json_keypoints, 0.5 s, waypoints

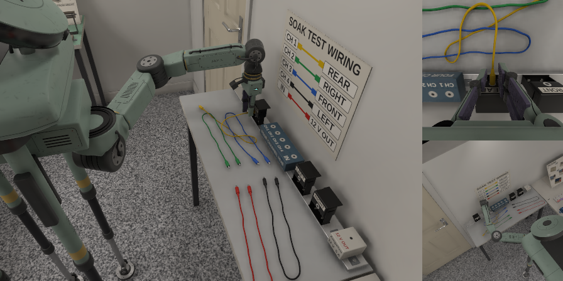R 767 235 71, 1 0 -100, -1 100 0, 22. Base. Camera 374 -657 756, 19 73 -66, 97 -26 -1
{"arm": {"points": [766.3, 234.4, 190.8, 767.2, 213.7, 70.8, 766.9, 255.8, 70.9]}, "base": [0.0, 0.0, 0.000]}

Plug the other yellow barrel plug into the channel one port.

{"arm": {"points": [744.9, 250.0, 248.3, 749.3, 229.8, 128.3, 742.1, 271.3, 128.4]}, "base": [-0.3, 0.4, 0.000]}
